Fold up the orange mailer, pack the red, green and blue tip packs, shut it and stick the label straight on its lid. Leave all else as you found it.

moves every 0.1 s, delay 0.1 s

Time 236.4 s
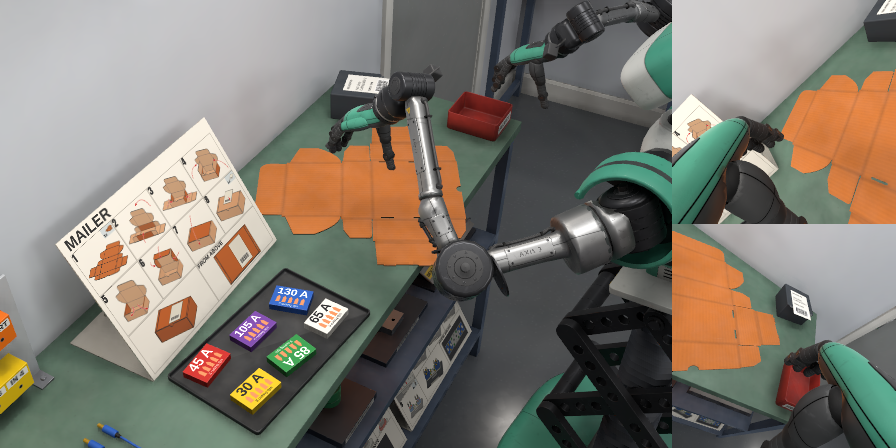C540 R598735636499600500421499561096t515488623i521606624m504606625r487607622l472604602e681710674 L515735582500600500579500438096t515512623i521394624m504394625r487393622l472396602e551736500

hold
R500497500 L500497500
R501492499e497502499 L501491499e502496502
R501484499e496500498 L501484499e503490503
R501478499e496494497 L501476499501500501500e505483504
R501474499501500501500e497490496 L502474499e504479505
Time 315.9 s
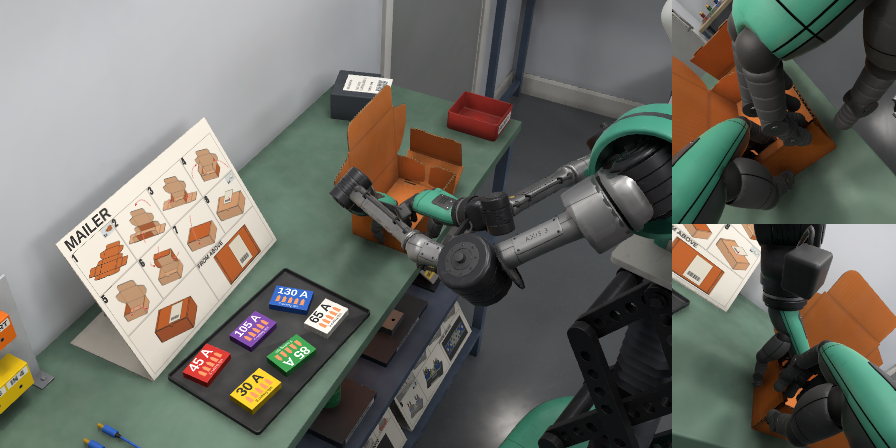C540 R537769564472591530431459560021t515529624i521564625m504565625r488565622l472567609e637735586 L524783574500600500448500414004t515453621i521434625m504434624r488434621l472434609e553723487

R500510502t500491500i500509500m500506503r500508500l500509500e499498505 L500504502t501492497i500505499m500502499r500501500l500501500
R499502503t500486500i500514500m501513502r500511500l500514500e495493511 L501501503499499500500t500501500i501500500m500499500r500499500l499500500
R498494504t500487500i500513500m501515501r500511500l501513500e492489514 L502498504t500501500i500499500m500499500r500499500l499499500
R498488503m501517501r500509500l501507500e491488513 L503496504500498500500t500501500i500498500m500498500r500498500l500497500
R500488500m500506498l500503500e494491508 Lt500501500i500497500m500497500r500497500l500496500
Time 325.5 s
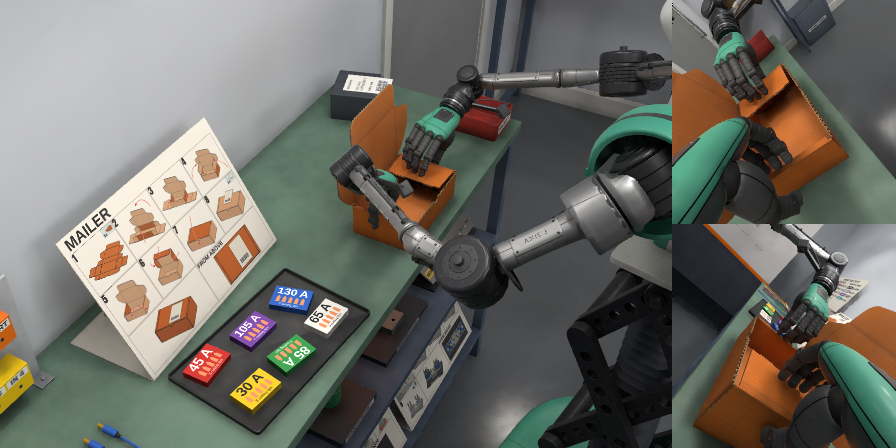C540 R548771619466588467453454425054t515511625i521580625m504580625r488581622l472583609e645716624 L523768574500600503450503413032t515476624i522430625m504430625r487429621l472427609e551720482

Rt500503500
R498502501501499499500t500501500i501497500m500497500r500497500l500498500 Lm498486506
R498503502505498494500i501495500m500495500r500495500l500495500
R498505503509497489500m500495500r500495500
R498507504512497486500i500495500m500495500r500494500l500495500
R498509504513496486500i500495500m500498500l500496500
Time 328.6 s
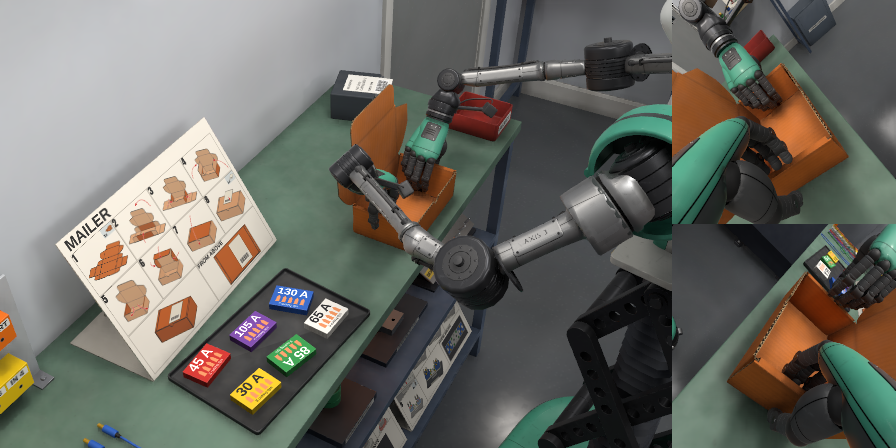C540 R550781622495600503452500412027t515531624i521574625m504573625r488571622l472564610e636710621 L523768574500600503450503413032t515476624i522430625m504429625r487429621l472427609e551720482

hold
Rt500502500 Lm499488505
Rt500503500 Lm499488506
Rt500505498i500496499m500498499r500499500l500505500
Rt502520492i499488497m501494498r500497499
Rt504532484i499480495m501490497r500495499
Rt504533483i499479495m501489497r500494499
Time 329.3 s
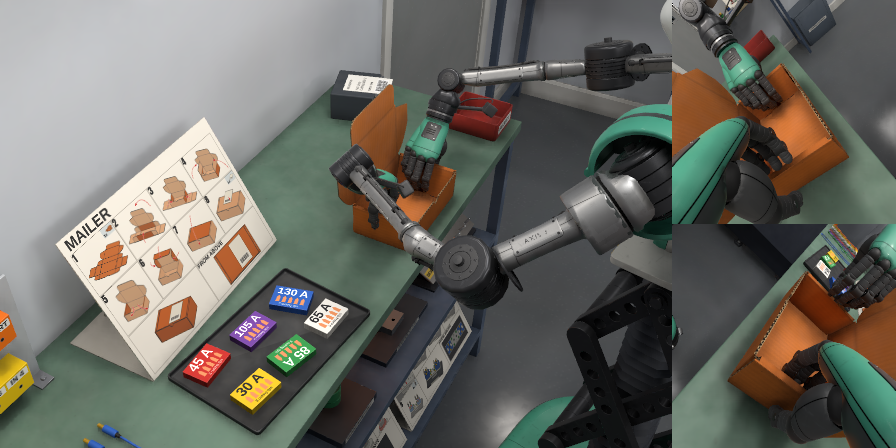C540 R550782622495600503452500413022t515535623i521573625m504572625r487571622l473568610e636710621 L523768574500600503450503413031t515476624i522430625m504430625r487429621l472427609e551720482

Rl500499499
Rm500490497r501495499l500497499
Rt504531484i499483495m500492498r501495499 Lm499486505
Rr500495499
Rt504527486i500487495m500495499r500498500l500499500 Lm498483506
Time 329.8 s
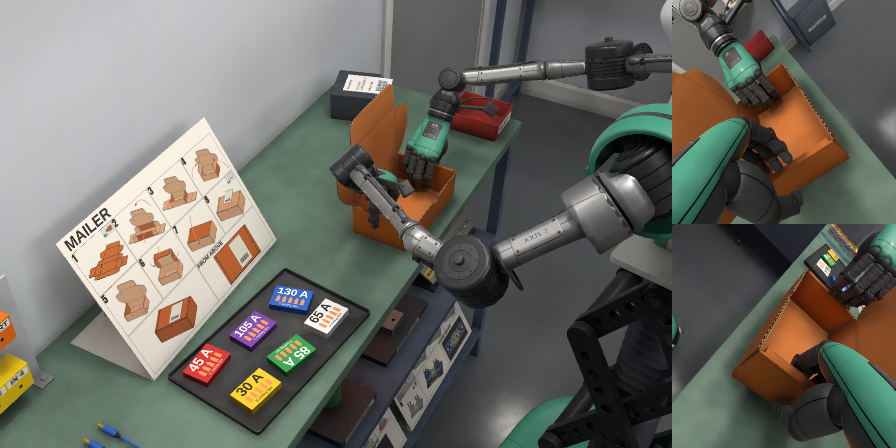C540 R551782624495600503451500413004t516544620i521562624m504563622r488565620l473567609e636710621 L523768574499600503450502413030t515476624i522430625m504432625r487429621l472427609e551720482

R496500498i500486495r500498500l500499500
R497500499 Lm498483506
Rm500494498r500497499l500499500 Lm499482506
Rl500499500
hold
Rl500499500
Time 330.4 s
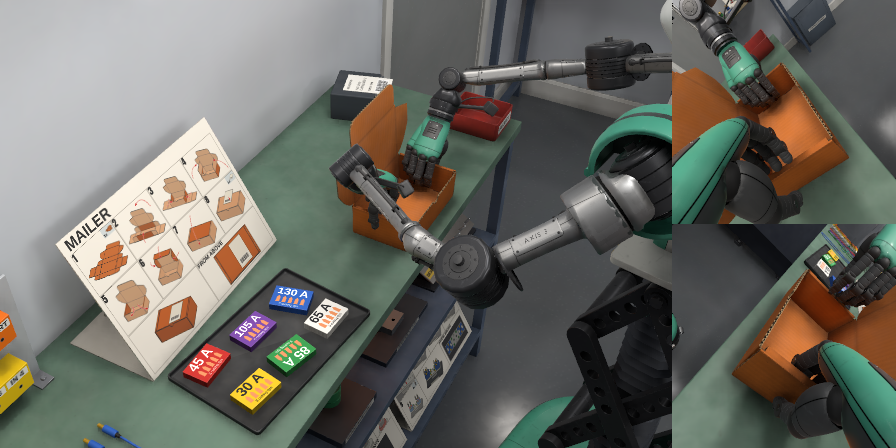C540 R551782624495600503451500413004t516544621i521563624m504563623r488563621l473565609e637710621 L523768574499600503450502413031t515476624i522430625m504431625r487429621l472427609e551720482

hold
Lm499482505
hold
R496503498
R496507498
R496510498t503526486m500493497r500496499l500499500
R497513498
R497514498 Lm499484506
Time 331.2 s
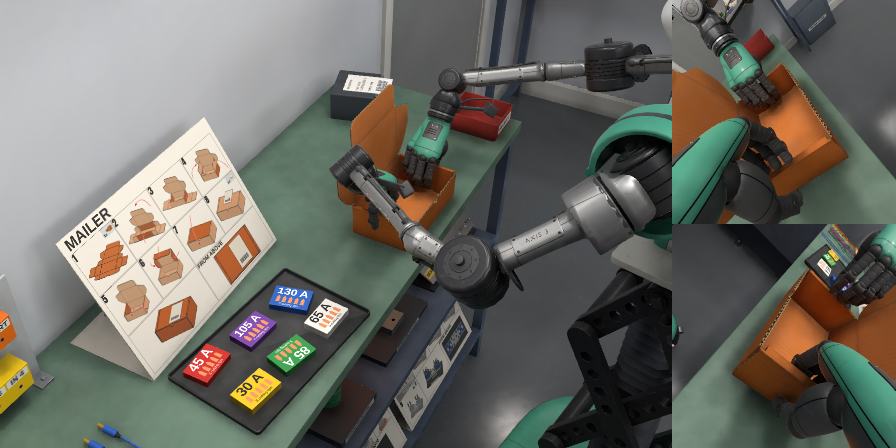C540 R551783624495600503451500413003t516544621i521563624m504563623r488563620l473565609e636710620 L523768574499600503450502413032t515476624i522430625m504429624r487429621l472427609e551720482

Rt504528484m500495499r500497500
hold
hold
R497509498 L501499500498499499500t500497501i499501501m500495504r500503500l500504500
R497506498 L504484501500496500500t500496501i499503501m500502502r500505500l500505500e497494488
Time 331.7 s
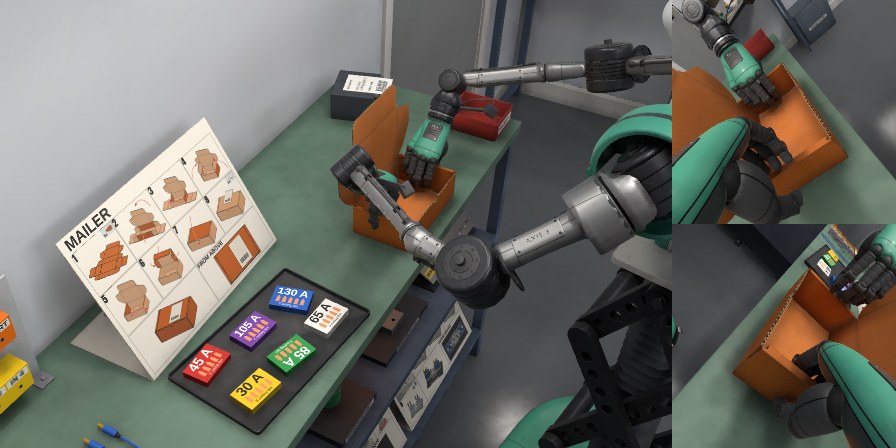C540 R551783624494600502451499413003t516544621i521562624m504563623r487563621l473564609e635710619 L523768574499600503451502413032t515476624i522430625m503429625r487429621l472427609e551720482

R497505498 L508481506504486500500t500495500m501509498l500505500
R500505500 L512486508507475499500t500498499i500501500m501508497r500504500
L517495508509468498500t501492498i500504499m500506498
Ri499484495r501496499 L517496509510467498500t500499500i500503500
L517497510510467498500t500495499i500504499
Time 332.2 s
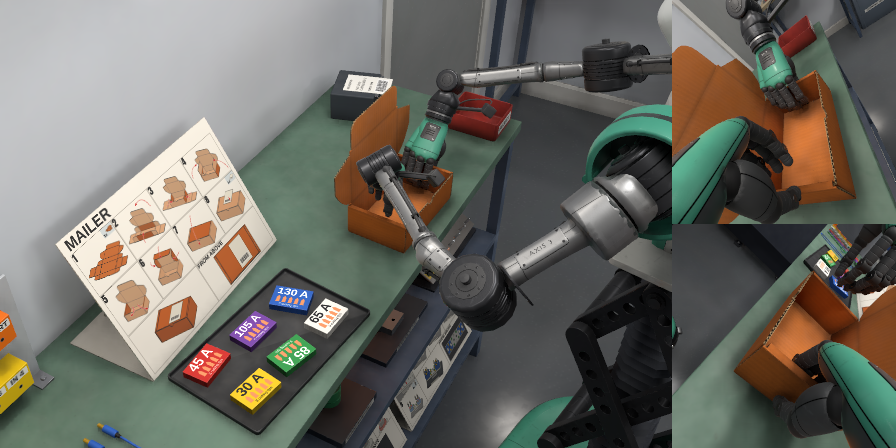C540 R550783623494600502452499412003t516545621i521564624m504564624r487563621l473564609e636710620 L529762576498599512484511402020t515469624i521434625m504434625r487435621l472432609e552720471

L519497512510467498500t501490497i500506498m500503499
L524499517509468500500t500502500i501500500m501500500
L530501523507468502500i500498501e531540515
L535504529505467504500
L537504532504465505500m500499500
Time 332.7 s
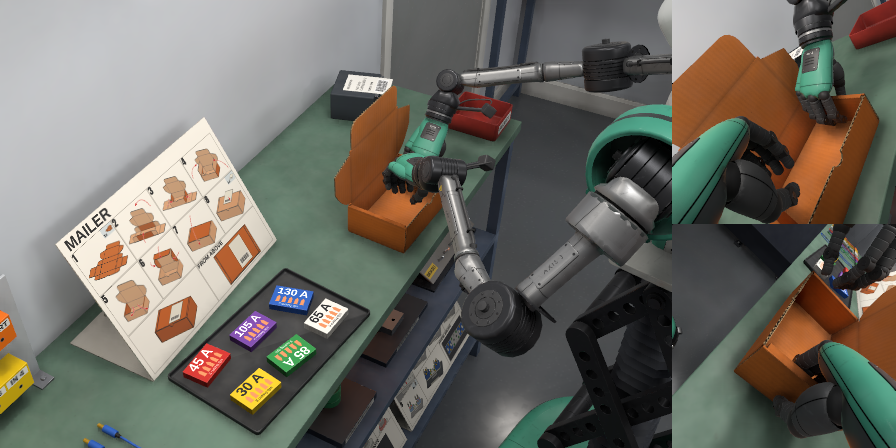C540 R550783623495600502452499412003t516545621i520564624m503564624r488563621l473564609e636710620 L540761585488597523538526411018t515469624i521436625m505436625r487435621l472432609e562729467

L538505534504465506500
L538504534504465506500
L536505534503468506500e545519563
L533505535502471505500e529505563
L526506536501477504500e519496560
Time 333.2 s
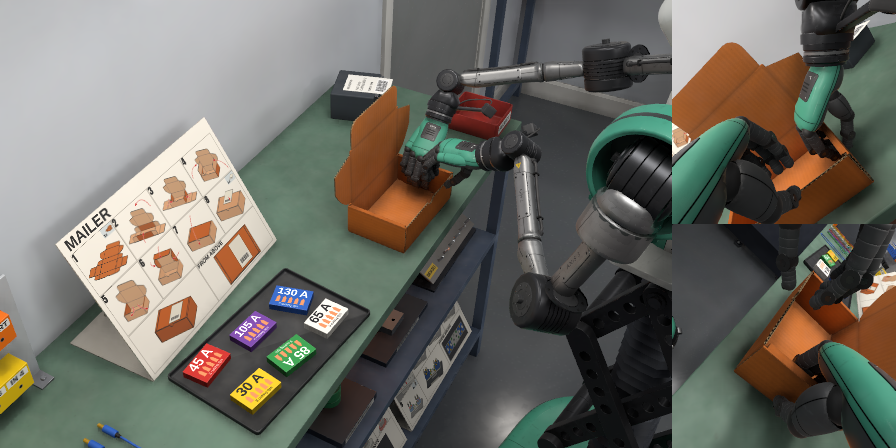C540 R550783623494600502452499412003t516545621i520564624m503564624r488563621l473564609e636710620 L557763600468593517577536447021t515471624i521436625m504435625r487435621l472432609e586749493

L520507537500482502500e518491555
Rt504526485i500483494m501493497r500496499 L515509534500486501500e514488548
L513509529500489501500e507485540
R501506500 L507512517500493501500e500489524
L503513507e496494509
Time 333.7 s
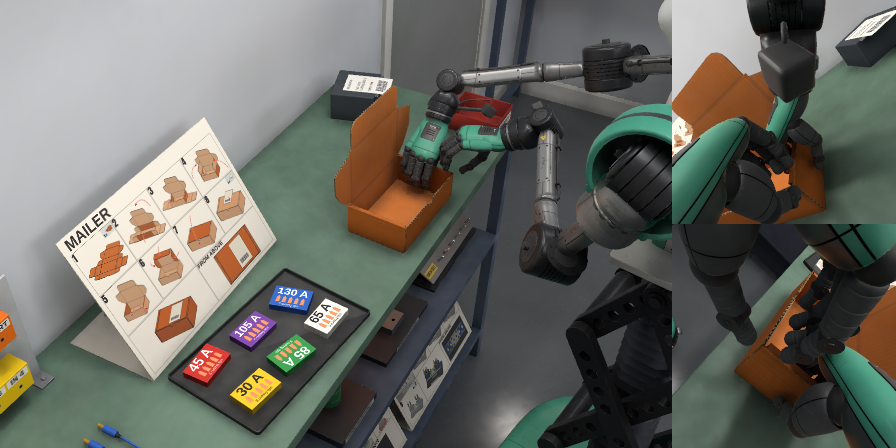C540 R550783623494600502452499412003t516545621i520564624m504564624r488563621l473564609e636710620 L566766616462592508587539470021t515471624i521436625m504435625r487435621l472432609e594744519

R501507500 L499514500e494498500
R501508500 L499512499e494499498
R501509500 L499513500m500500501e494499499
R501510500 L498517500e494499499
L498517500m500502502
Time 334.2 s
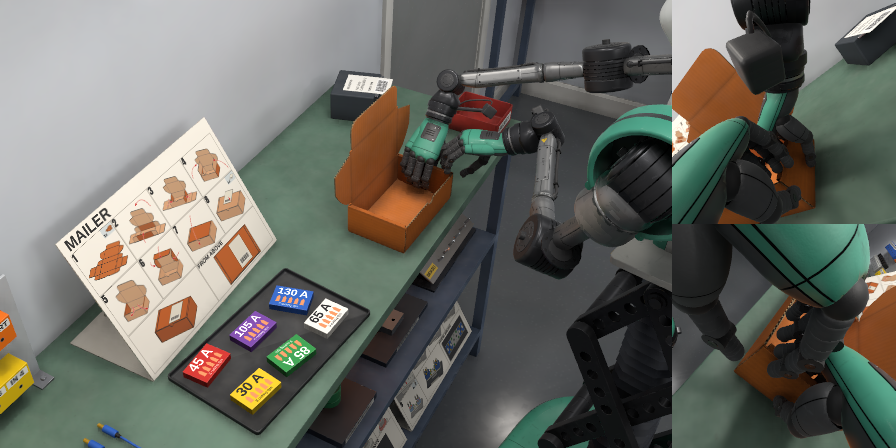C540 R550783623494600502451499413003t516545621i520564624m504564623r487563621l473564609e635710619 L566770617460591509587541472021t515471624i521436625m504434623r487435621l472432609e591742521

Lm500503503
hold
Lm500504504
Lm500505504
hold
Lm501505503
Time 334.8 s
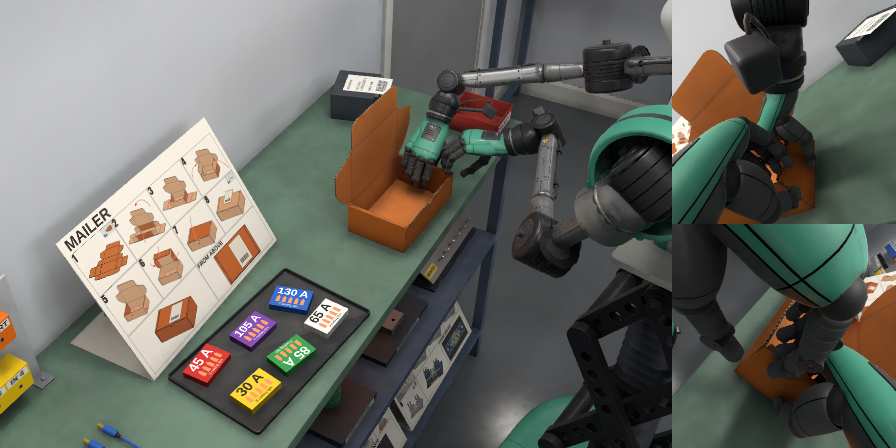C540 R550783623494600502451499413003t516545621i520564624m504564624r487563621l473564609e635710619 L567770617459591509586542472022t515471624i521436625m503433624r487435621l472432609e590741522

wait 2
R500506499t502515493i500491497m500496499r500498499 L496510499t500506501i500494500m501498503r500494500l500495500e493499497
R500503497t500501500i500499500m500499500r500499500 L496502499t500511501i500488500m501491503r500489500l500489500e487495499
R499499496t500499500i500501500m500501500r500501500l500501500 L496494500t500515500i500485500m502489502r500485500l500485500e483492501
R499497495t500499500i500502500m500502500r500502500l500502500 L497488500m501486502e484491503
R499496496t500499499i500502500m500503500r500503500l500503500 L499488500m500490499e489493502
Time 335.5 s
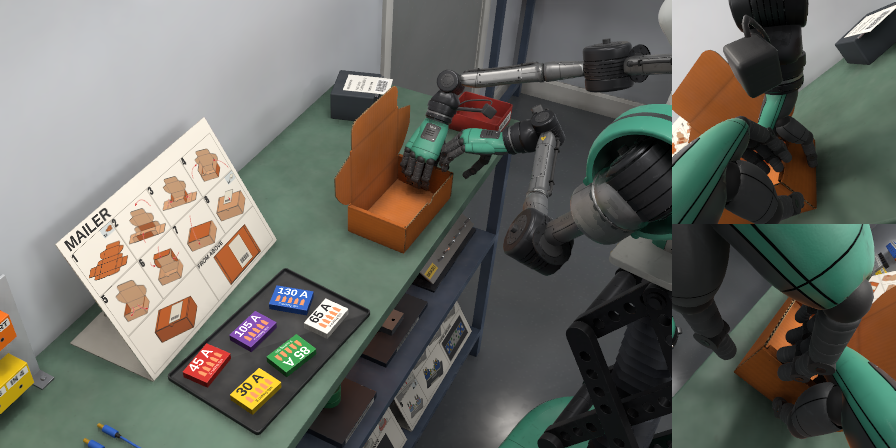C540 R550783623495600502451500413006t515543622i520565624m504564624r487563622l473564609e636710620 L566769617460591508587540471039t515480625i521425626m505428628r487425621l472422610e586740522

R501495497t500499500i500502500m500503500r500503500l500504500 L499493496500501499500m499492498
R501488498t500487501i500507500m500506500r500506500l500506500 L492494482500507499500m499491498r500499500
R501479500t500481502i500507501m500505501e508490513 L484492465500513499500m499491498
R501472502t500484502m500503501l499504500 L476491452499517499500m499491499
R501470502i501501501m500500501 L473491449499517498500m498491500
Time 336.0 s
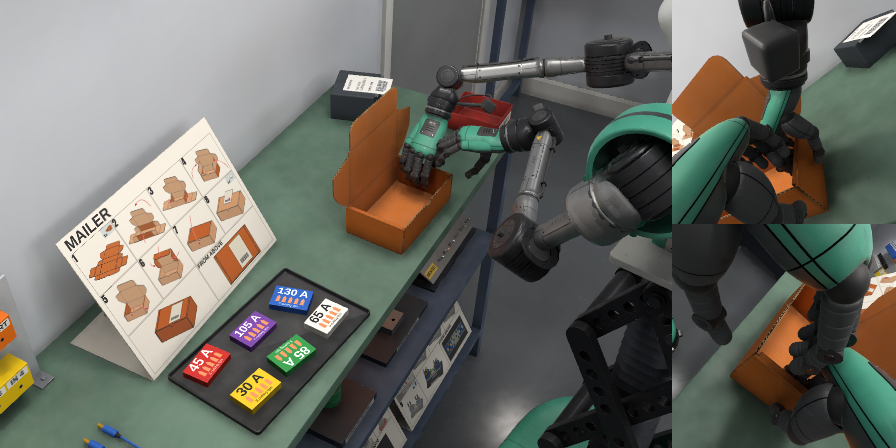C540 R549778622496600502451500413023t515533623i520572625m504571624r487570622l473571609e637708623 L564764611463592511585539464050t515487624i521420625m505423625r487419621l472417609e578740514

R501473502 L474491451498519498500m500499500
R502479504499500500500t500499501i501497500 L472491453497520498500m500503501
R504487506499500499500i500497500 L465491454496522498500m500505501
R505493507499500498500 L459491455495523497500
R506497508499500498500 L456491456494524496500m500502500
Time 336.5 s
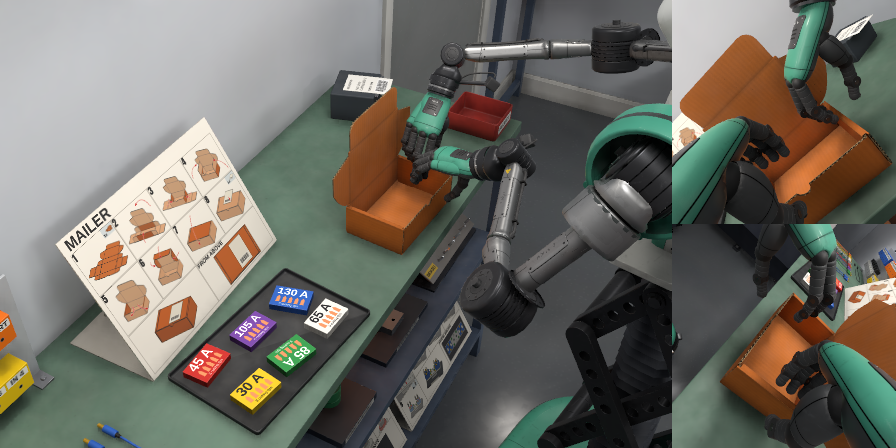C540 R550766623496600502451500413032t515524624i521571625m504571625r487571622l472573609e641703628 L550760588470594519569535436053t515487624i521420625m504418625r487419621l472417609e562733479

R505497507499500498500 L459492459494523496500
R503498505499500499500 L473493473497515498500
L488496488499506499500
hold
hold
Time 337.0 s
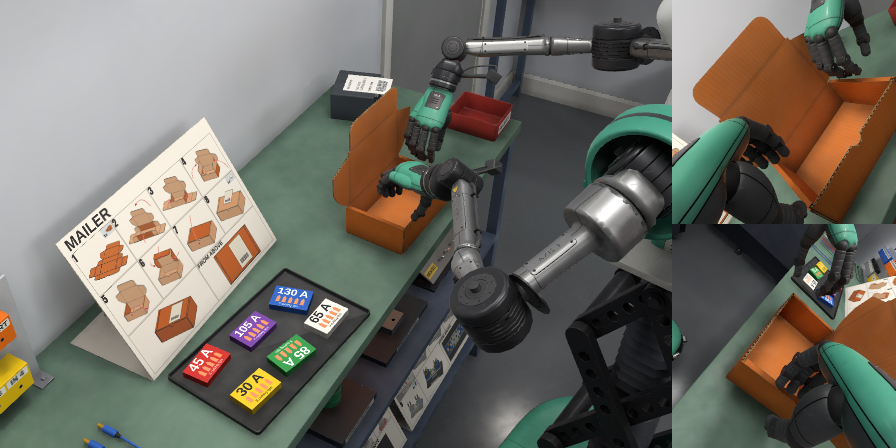C540 R552765626498600501451500413032t515524625i521570625m504571625r487571621l472573609e641703628 L535758572480596520547527416052t515487624i521420625m504420625r487419621l472417609e554713456

hold
hold
hold
R502499499
R503499499 L500500500
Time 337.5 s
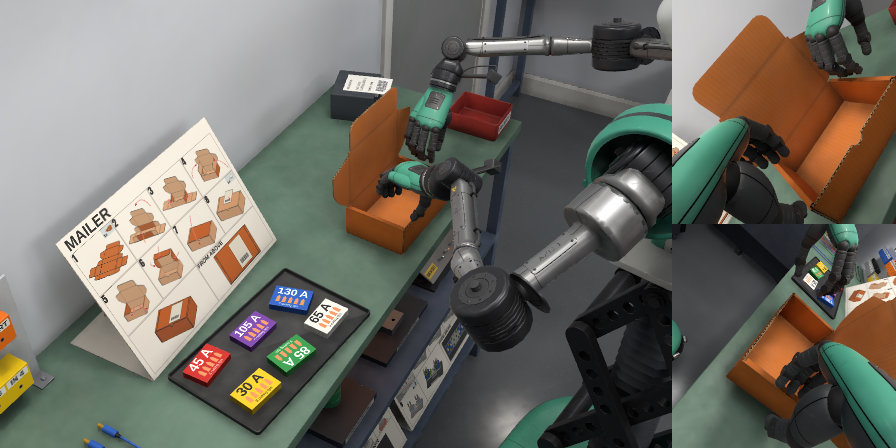C540 R552765626498600501451500413032t515524625i521570625m504571625r487571621l472573609e641703628 L535758572480596520548527416052t515487624i521420625m504420625r487419621l472417609e554713456

hold
hold
R500500500
hold
R499501499500501500500
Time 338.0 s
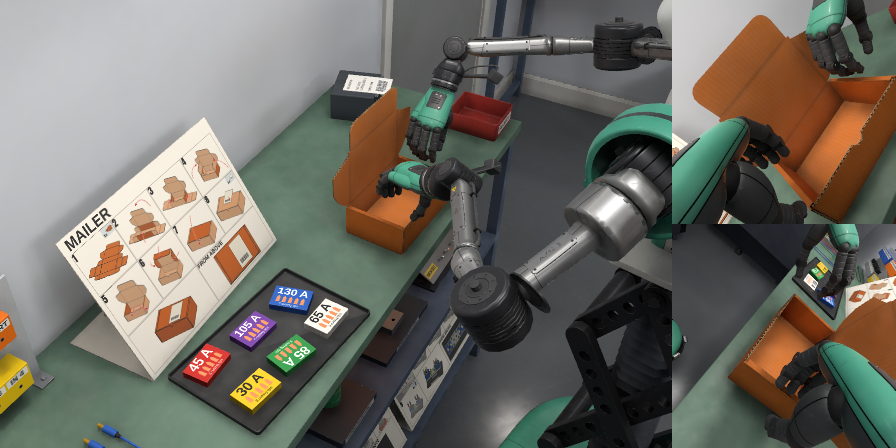C540 R553765626498600501451500413032t515524625i521570625m504571625r487571621l472573609e642703629 L535758572480596520548527416052t515487624i521420625m504420625r487419621l472417609e554713456

R498506496500503500500
R497511494500505500500
R498513495
R500512498
R501516500i500503501
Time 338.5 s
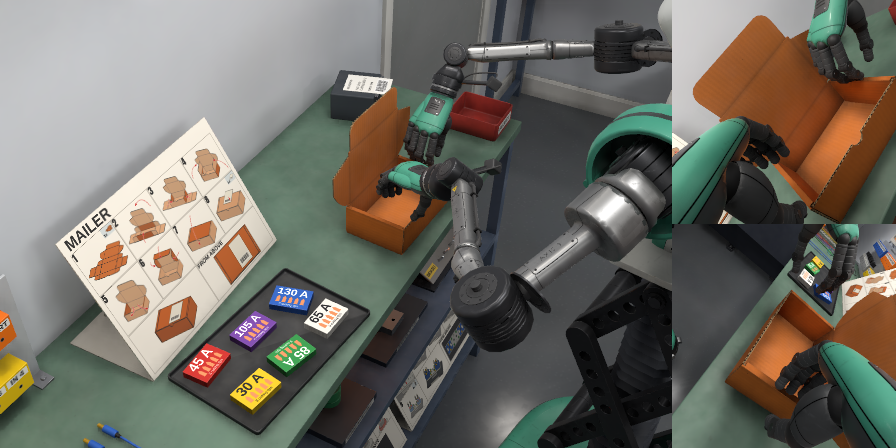C540 R552767624498600500447499415030t515524625i521567625m504570625r487571621l472573609e642704628 L535757572480596520548527416052t515487624i521420625m504420625r487419621l472417609e554713456

R501519501i500504501
R502519502i500506502m500502501 L498501501
Ri500508503
Ri500509503m500504502
Ri500510503
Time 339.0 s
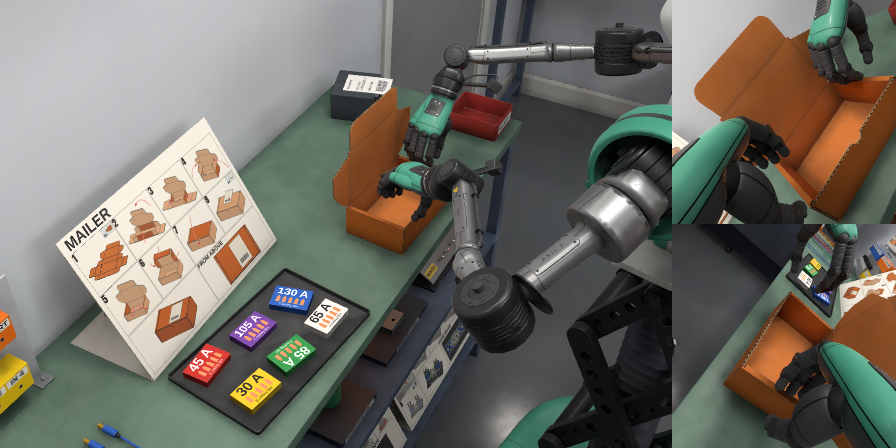C540 R552767623496600499447497415028t515524625i521565623m504568624r487571621l472573609e642705628 L535757571480596520548527416052t515487624i521420625m504420625r487419621l472417609e554713456

R502518503i500511503m500504502
Ri500512504m500505503
Ri500513504
Ri500513503 L496502504
Ri500514503
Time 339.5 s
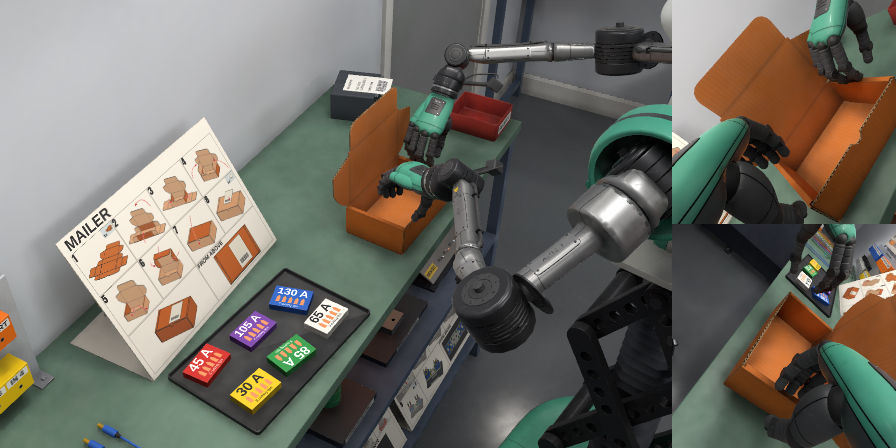C540 R552767624496600499447497415030t515524625i521567625m504570625r487571621l472573609e642705628 L535757571480596520548527416052t515487624i521420625m504420625r487419621l472417609e554713456

Ri500514502m500504501
Ri500515502
hold
Ri500516502
R501520501
R501521500i500516502
R501523500i500517502
R500524500
R501525500i500518502
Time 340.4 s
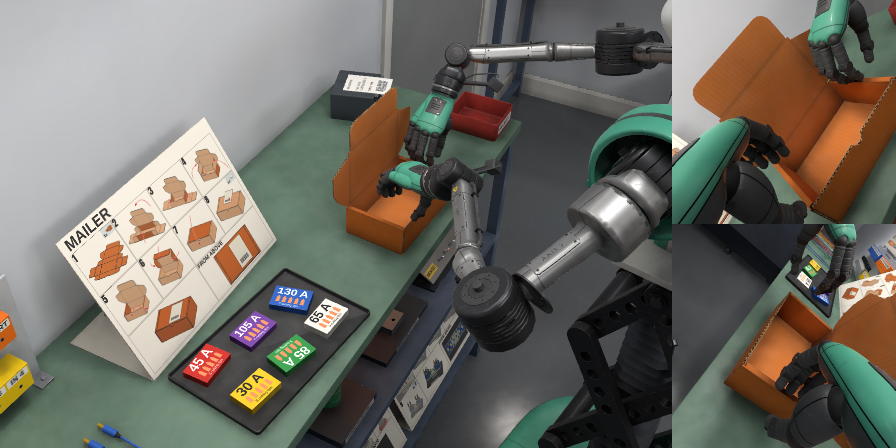C540 R552767624496600498447496415031t515524625i521568625m504571625r487571621l472573609e642705628 L535757572480596520548527416052t515487624i521420625m504420625r487419621l472417609e554713456

R501525501i500519502
R501525501
Ri500520502
Ri500520502
Ri500521502
Ri500522503m500503502
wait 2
R508509496t500495500i500527501m500507502r500505500l500505501e512499509 L504501497t500504500i500496500m500495500r500496500l500496500
R517493491503501497500t500490500i500535499m500514502r500510500l500510501e526493521 L512501492t500509500i500491500m500491500r500491500l500492499
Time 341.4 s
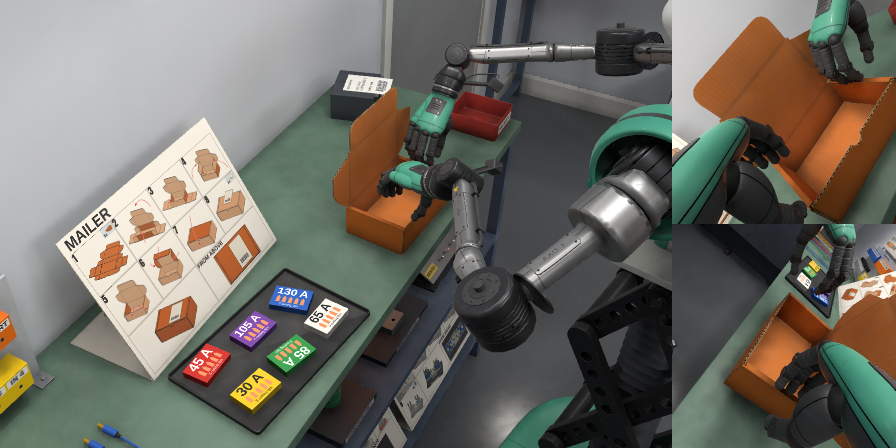C540 R552767624495600498447496415031t515524625i521568625m504571625r487571621l472573609e642705628 L535757572480596520548527416052t515487624i521420625m504420625r487419621l472417609e554713456

R525481490502505498500t500484500i501534496m501519501r500514500l500515500 L514500488500502499500
R530469497501512501500t500484500i500504499m500516499r500515500l500514499 L512497486499503499500
R542476506499522502500i500490501m500507498 L505495485498505498500
R549485514498530503500i500486502m500500499 L498494486498507497500l500499500
R553492520497535504500m500498499 L491494486498509496500
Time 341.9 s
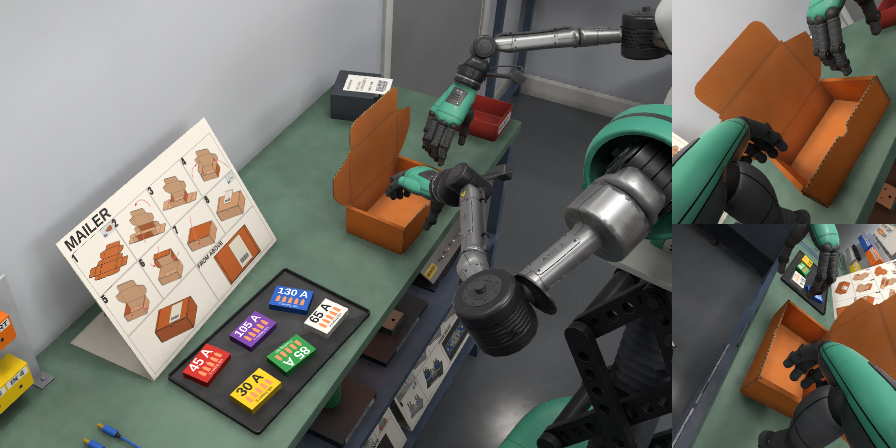C540 R562760622497600501438498421074t515507625i521601624m504591627r487587622l472590609e662701640 L540757567481596520546526415069t515495624i521411626m504411625r487411621l472409608e555708450

R551493520496536504500e579483507 L489495486498509496500
R551493519496536504500e576480499 L489495486497509496500
R551491518496536504500e571478492 L490494485498509496500
R552492518496537504500e566478486 L490493485498509496500
R548492517496534504500 L491493486498508497500
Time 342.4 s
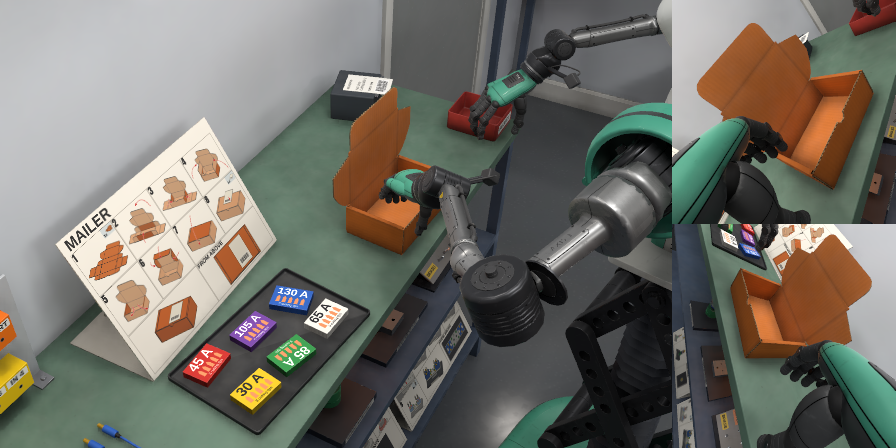C540 R590755633488599500404488476071t515504625i521590626m504590625r487590622l472591608e701693642 L536754559491598518532520407070t515496624i521411626m504411625r487410621l472408608e555696445

R531495511497522503500 L494496491499505498500
R512498505
L499501500
R498501501500500499500
hold
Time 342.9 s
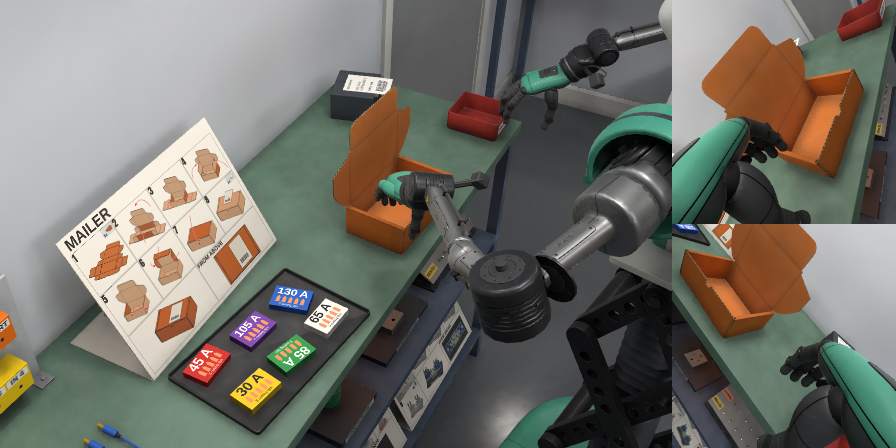C540 R603752637483599500402483508071t515504625i521590626m504590625r487590622l472591608e717687637 L533752555495598517525518405070t515496624i521411626m504411625r487410621l472408608e556692442

hold
hold
hold
hold
L501500499
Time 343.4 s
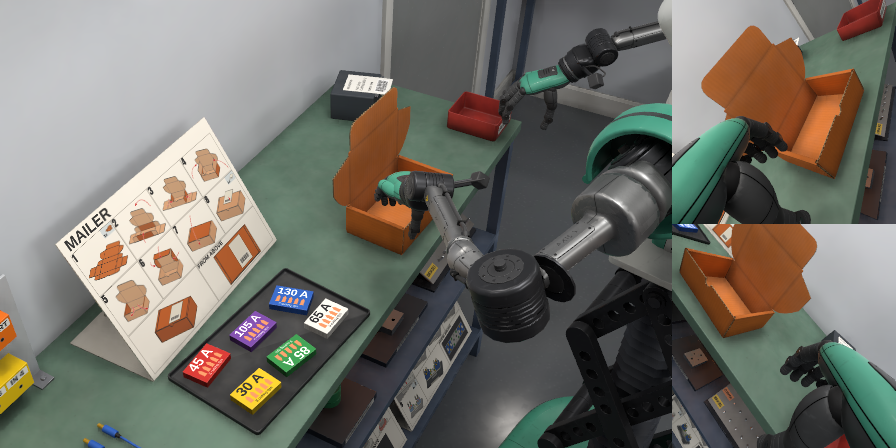C540 R603752637484599501402484508071t515504625i521590626m504590625r487590622l472591608e716687637 L533752555495598517526518405070t515496624i521411626m504411625r487410621l472408608e556692442

L502500498
hold
hold
hold
hold
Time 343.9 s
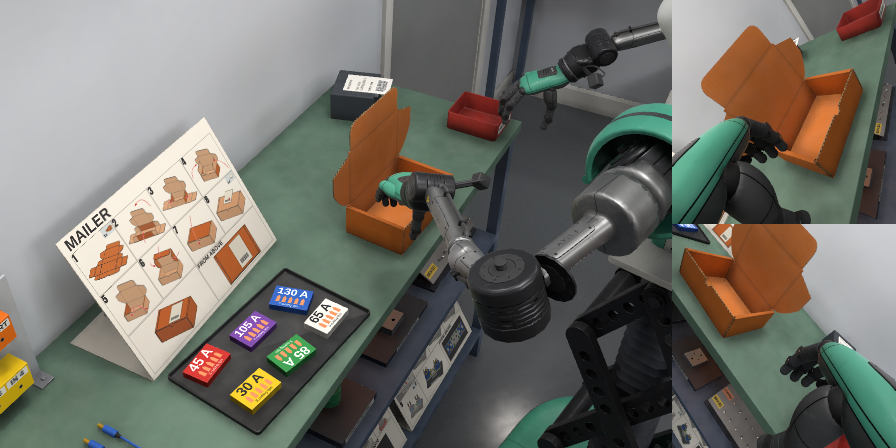C540 R603752637484599501402484508071t515504625i521590626m504590625r487590622l472591608e716687637 L534752555495598517526518405070t515496624i521411626m504411625r487410621l472408608e556692442

hold
hold
L501499500e502507500
Le504514500
L501500500e505517500
L500500501499501500500e505518500
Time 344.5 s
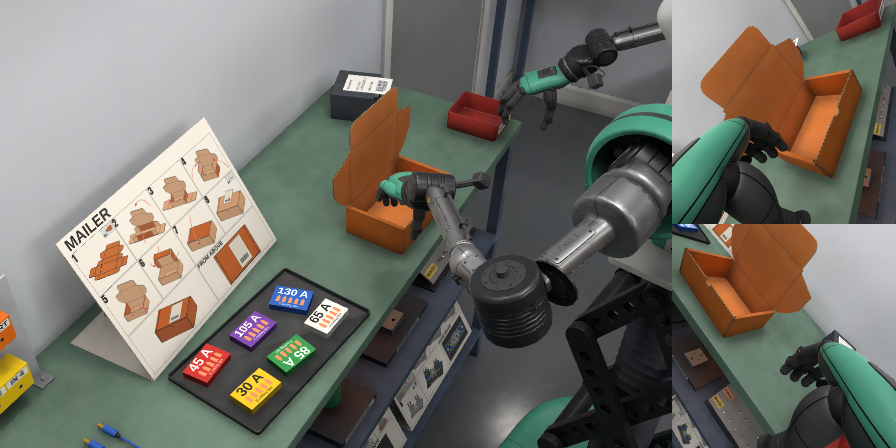C540 R603752637484599501402484508071t515504625i521590626m504590625r487590622l472591608e716687637 L534752555495598517526517405070t515496624i521411626m504411625r487410621l472408608e557694442

Le506520501
Le509525501
Le513531501
L501500500e516536503
Le519540506
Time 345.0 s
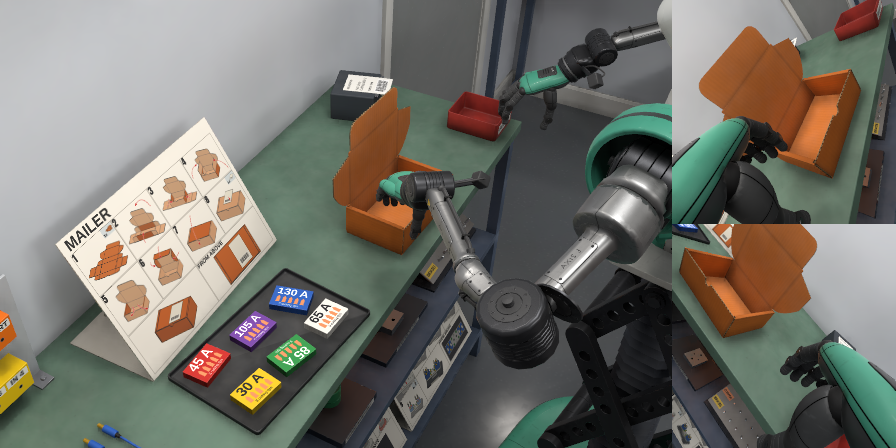C540 R603752637484599501402484508071t515504625i521590626m504590625r487590622l472591608e716687637 L534752555495599516525517405070t515496624i521411626m504411625r487410621l472408608e561705442

Le521542510
L500500501500500500500e523543514
Le525543519
Le527542523
Le527540526
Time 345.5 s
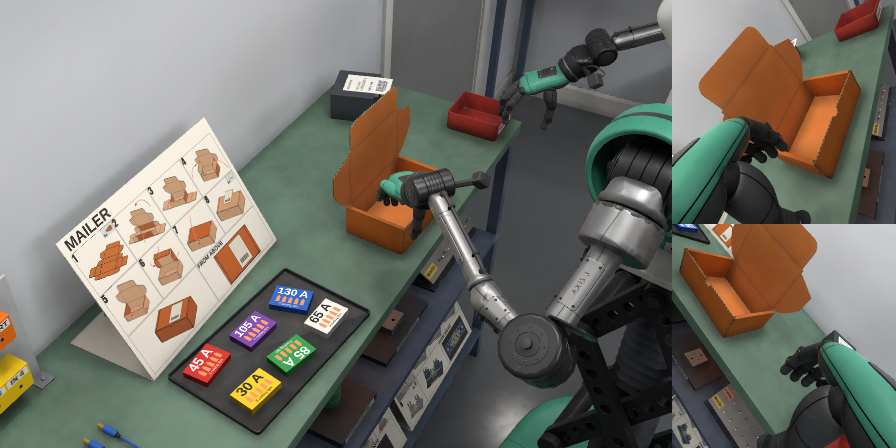C540 R603752637484599501402484508071t515504625i521590626m504590625r487590622l472591608e716687637 L534752555496599517525517405070t515496624i521411625m504411625r487410621l472408608e571726447

Le527536529
L501500500e520526524
Le510512513
hold
hold
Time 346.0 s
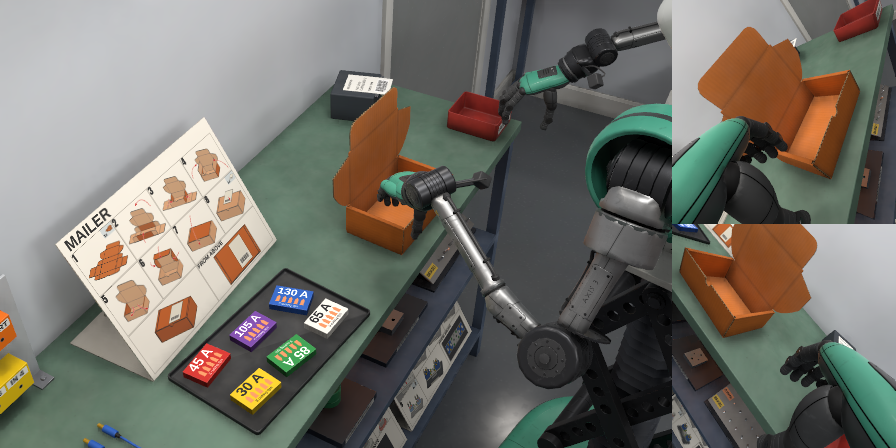C540 R603752637484599501402484508071t515504625i521590626m504590625r487590622l472591608e716688637 L534752555496599516526517405070t515496624i521411625m504411625r487410621l472408608e582741459

hold
hold
B501503499
B505512497
B510526493
B516541489
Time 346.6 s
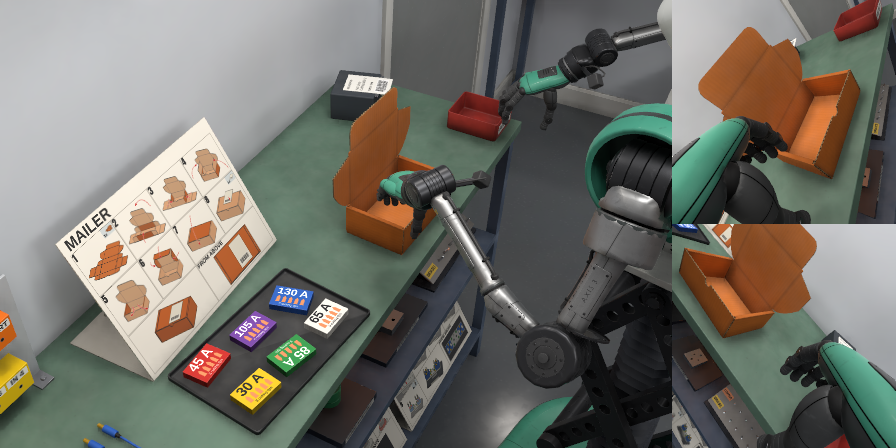C540 R603752637483599500402483509071t515504625i521590626m504590625r487590622l472591608e715687636 L533752555495599516525517405070t515496624i521411625m504411625r487410621l472408608e580740458

B520551486
R494499496 B523557485
B523557485
B522553486
B518544488
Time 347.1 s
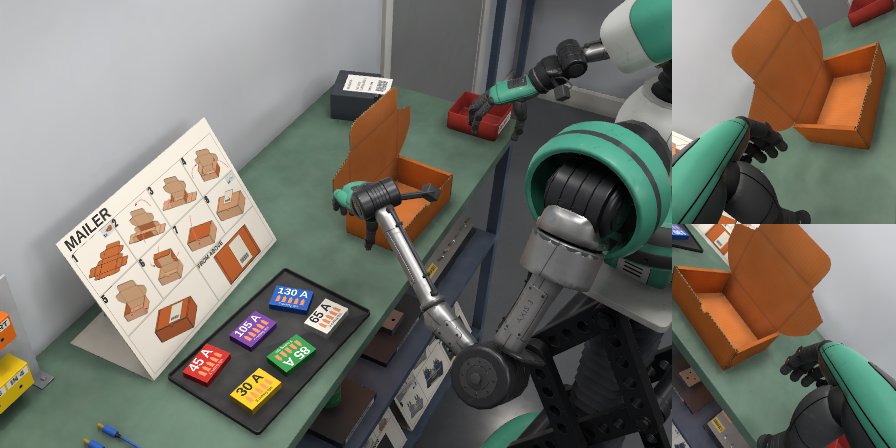C540 R585752627484599501402484513071t515504625i521590626m504590625r487590622l472591608e697687621 L513753548496599517521517404070t515496624i521411625m504411625r487410621l472408608e554740449

B512532491
B506517495
hold
hold
hold
